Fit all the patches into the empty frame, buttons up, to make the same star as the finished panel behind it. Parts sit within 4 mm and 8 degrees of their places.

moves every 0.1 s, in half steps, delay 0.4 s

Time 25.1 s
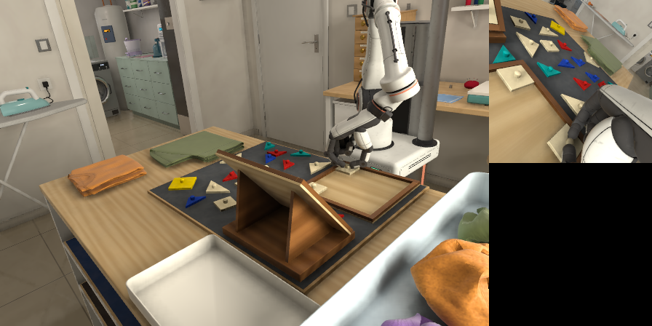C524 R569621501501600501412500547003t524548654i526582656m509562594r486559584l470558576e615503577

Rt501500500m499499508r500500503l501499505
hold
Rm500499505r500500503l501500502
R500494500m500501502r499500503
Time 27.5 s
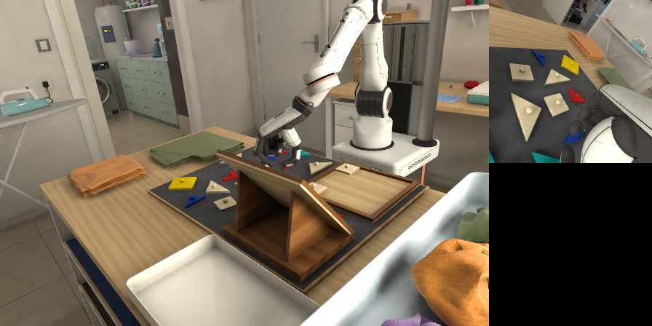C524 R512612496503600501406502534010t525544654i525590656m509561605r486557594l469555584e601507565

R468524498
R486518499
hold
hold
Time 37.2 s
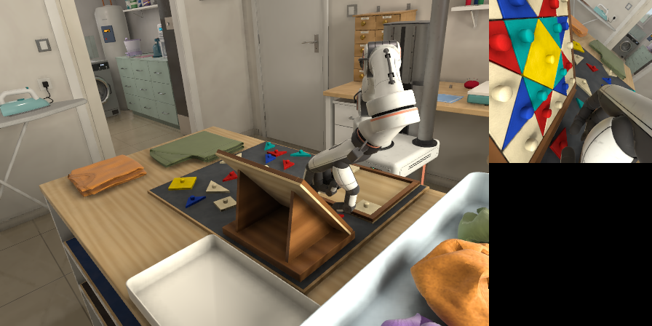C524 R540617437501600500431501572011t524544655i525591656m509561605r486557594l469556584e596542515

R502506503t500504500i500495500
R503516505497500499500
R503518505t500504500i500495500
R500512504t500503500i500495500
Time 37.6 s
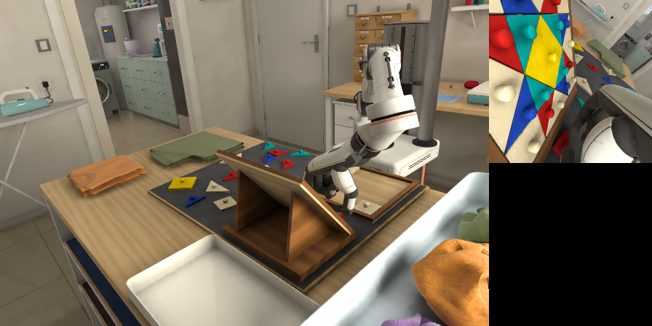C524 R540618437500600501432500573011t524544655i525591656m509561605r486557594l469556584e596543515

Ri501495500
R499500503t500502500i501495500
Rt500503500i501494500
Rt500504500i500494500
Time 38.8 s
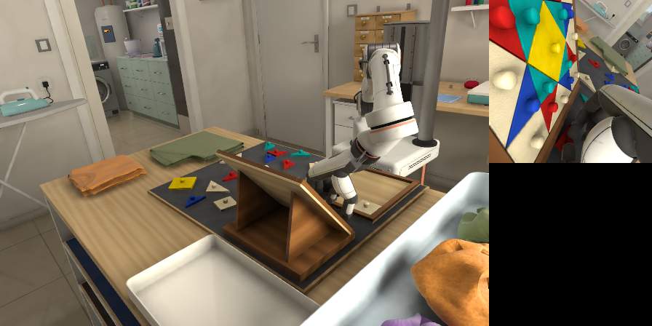C524 R541622437501600500431501573000t525550654i526581657m509562602r486557590l470556581e596543515

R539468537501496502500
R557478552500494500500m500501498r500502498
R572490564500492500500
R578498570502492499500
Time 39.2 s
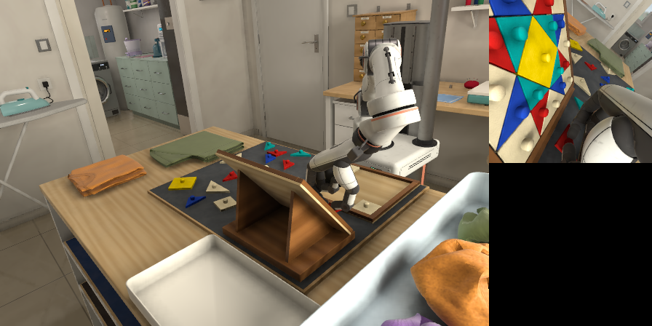C524 R542616438501600499431501573000t524550655i526580657m509562596r486558586l470558577e596540516

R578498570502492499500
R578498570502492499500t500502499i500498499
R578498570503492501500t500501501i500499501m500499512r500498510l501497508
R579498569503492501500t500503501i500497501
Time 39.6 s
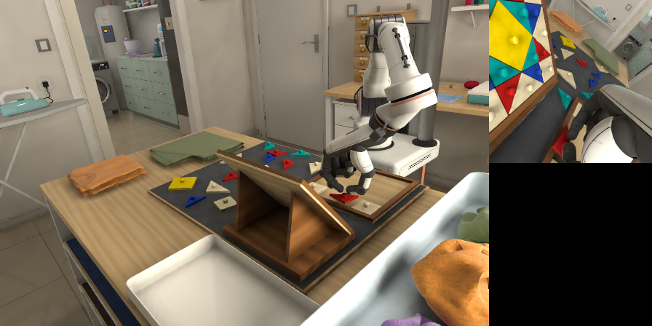C524 R555612449500600499428501569000t524552654i527578656m509563594r486559584l469558576e603526528

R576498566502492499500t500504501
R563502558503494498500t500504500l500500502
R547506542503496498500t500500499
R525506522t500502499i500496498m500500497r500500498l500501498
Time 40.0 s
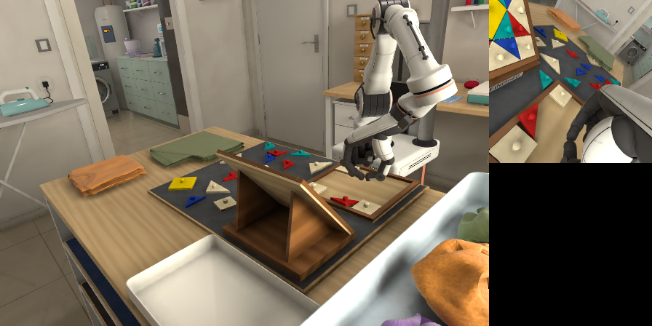C524 R572612464499600499423500564000t525554654i527576656m509562600r486558589l470556581e611514543

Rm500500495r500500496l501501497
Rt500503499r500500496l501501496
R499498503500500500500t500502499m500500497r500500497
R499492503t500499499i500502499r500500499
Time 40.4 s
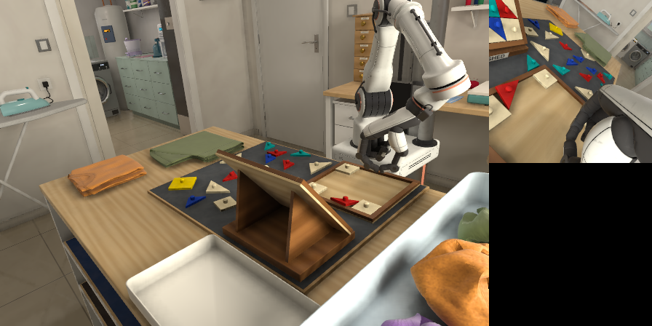C524 R585613475500600499420500561000t524556655i527575657m509562605r486557594l470555585e616509554

R499486503t500492501i499509500m500500502r500500502l500499502
R496484498502502499500t500488502i498515500m499500503r500500503
R490488492t500489500i498513500l500500503
R475492482500506500500m500500503r500500503l500500502
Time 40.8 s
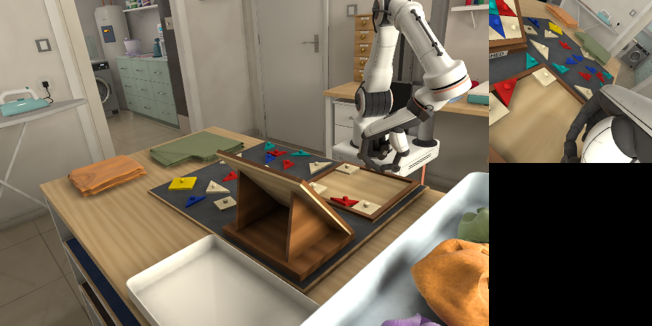C524 R585613475500600500420500561000t524556654i527574657m509562600r486557589l470556581e616509554

R460492468499512498500t500498499l500500502
R440496452499520498500m500500502
R425498438500524500500
R419500432500526500500
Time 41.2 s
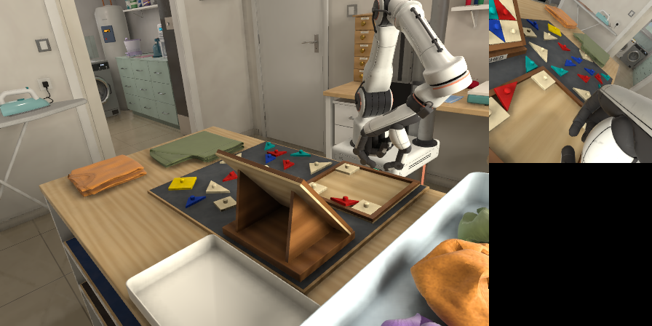C524 R584611474500600500421500562009t524545655i525588656m509562603r486557592l470556583e616509554

R420500434498526501500
R428506443498522501500
R442512455498516501500
R463512471497510502500
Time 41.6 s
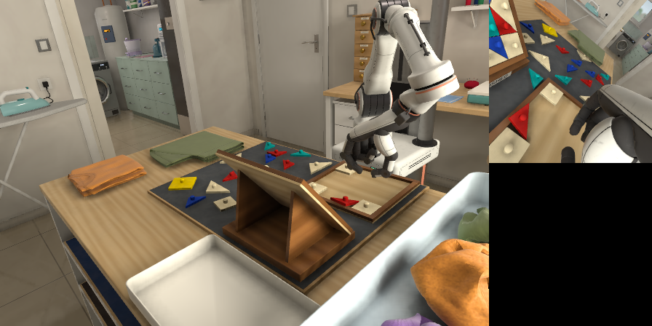C524 R570610462501600501432500573011t524544655i525590656m509562605r486557594l469555585e611515542

R481510484497506502500
R492504495
hold
hold
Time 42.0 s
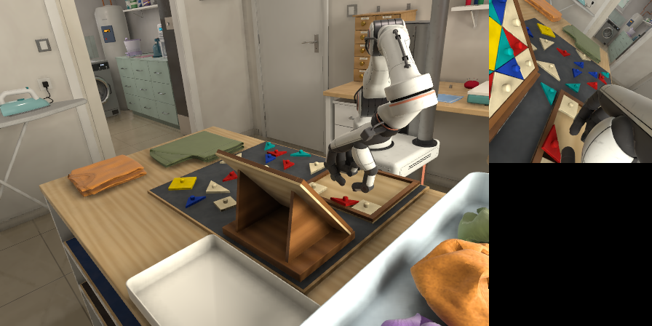C524 R556612451501600501444500583011t524544655i525590656m509562605r486557594l469555585e603528526

R501498502
R501500502t500503500i500498500
R501510502t500505500i500495500
R502522503t500505500
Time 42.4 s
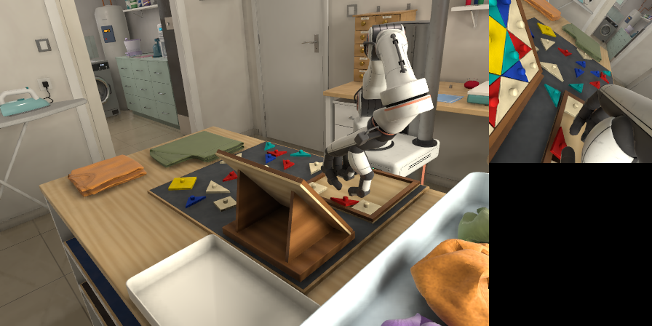C524 R554613449500600500445500584011t524544655i525590656m509562605r486557594l470555585e601531523

R501526502i501495500
R501520502t500502500i501495500
R499510503t500502500i501495500
Rt500503500i500495500
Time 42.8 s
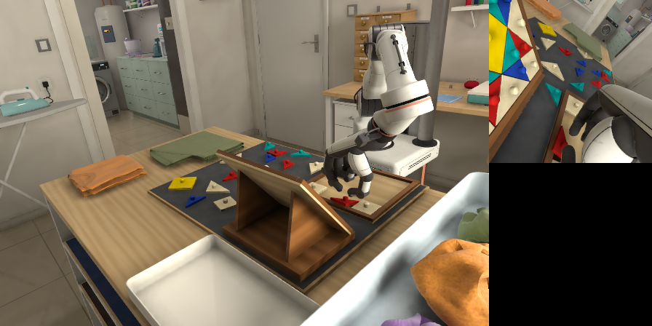C524 R554615449500600500445500584006t524547655i525587657m509562605r486557594l470555585e601531523

R499498503t500499500i499500500
Rt500501499i500498499m500500499r499500499l501500499
Ri500498498m500500496r500500496l501501496
Rt501503499i501497499m500500495
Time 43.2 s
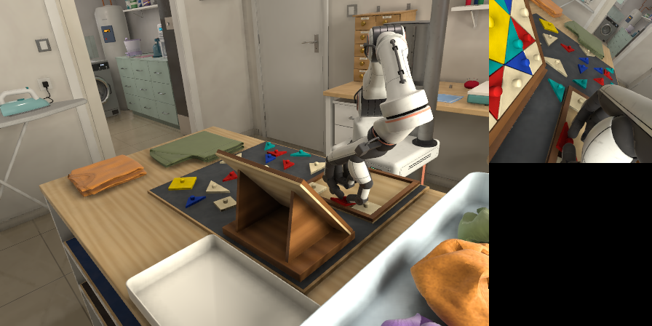C524 R554619449500600500445500584001t524550655i526582657m509562605r486557594l469555585e601532522

Rm500500495r500500496l501501496
R501490502m500500495r500500496l500501497
R501482502t500503499i500497499m500500496r500500496l500501497
R503474505m500500496r500501496l500501497
R508470509m500501497
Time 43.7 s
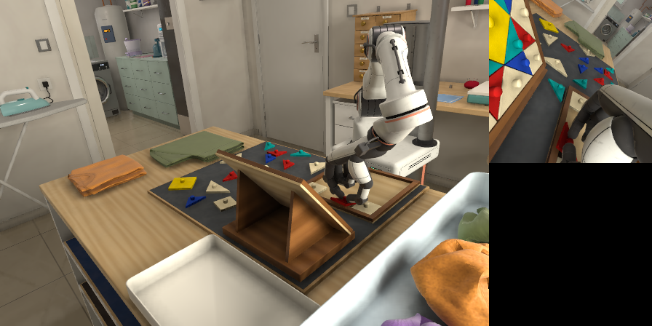C524 R554619449500600500445500584000t524550654i526581656m509562601r486557590l470556581e601532522

R520468521500496500500
R533470531r499501498l500500499
R550480544501494502500
R561492554501490502500
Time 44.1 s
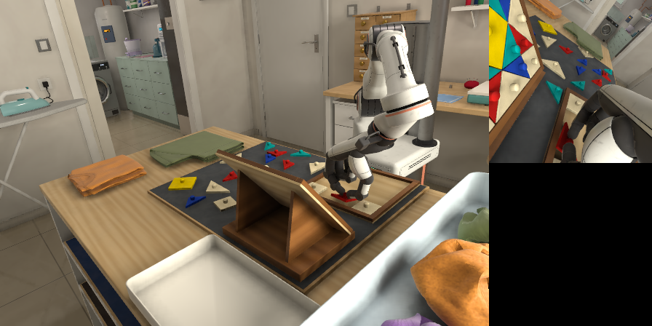C524 R555615449500600500445501584000t524550655i526581657m509562595r486558585l470557577e601531523

R568498562500490500500
R568498562502492499500
R571498562502492499500
R567498560502490499500
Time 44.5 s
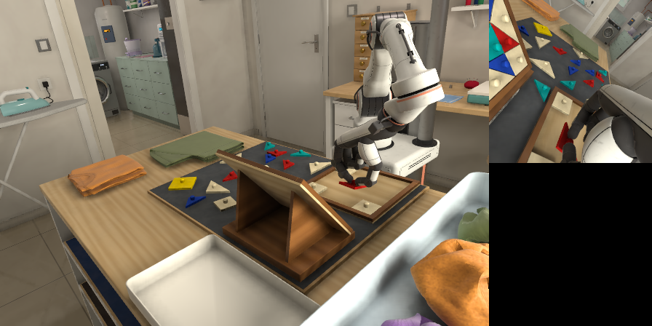C524 R563610456500600500441500581000t524550655i526581657m509563594r486559584l469558576e605524530

R558502553502492499500
R547508542502494499500
R531512528
R517510516
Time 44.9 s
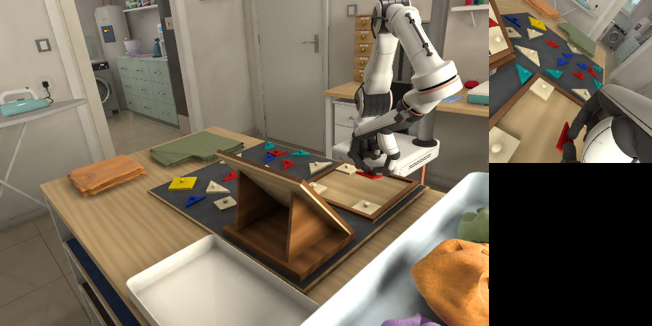C524 R578610469499600499436500577000t524551654i526580656m509563594r486559583l469558576e612514544

R507506507
hold
hold
hold
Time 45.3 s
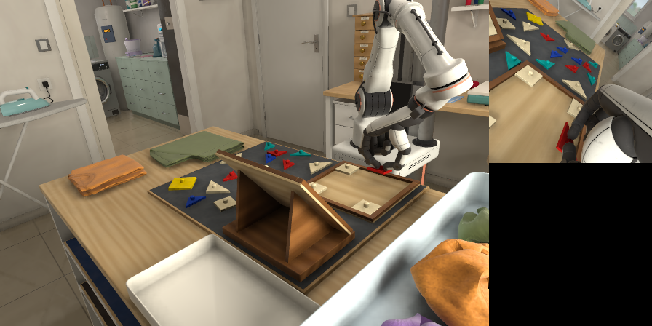C524 R587612477499600499433500574000t524551654i526580656m509563594r486559583l469558576e616510552

R499506503
R499514503502504499500
R500518500
R500518500
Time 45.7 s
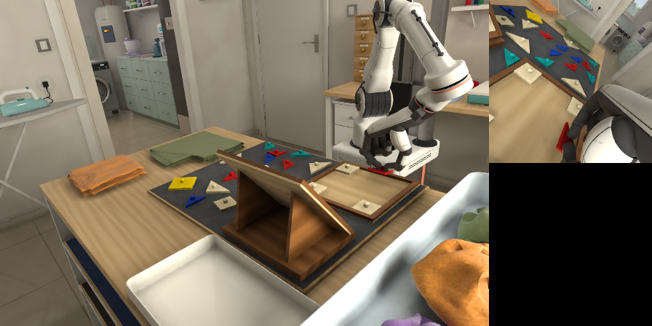C524 R588613477500600500433500574000t524551654i526580656m509563594r486559583l469558576e616510552

R499514503
R499508503
R498506501
R497506499
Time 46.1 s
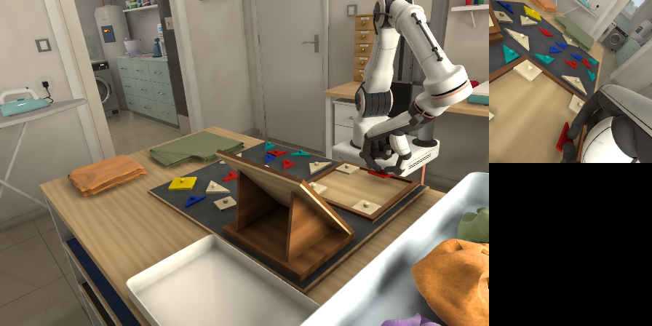C524 R588616477500600501434500575000t524551654i526580656m509563594r486559583l469558576e616511550

R497506499
R498508501
R498508501
R498508501
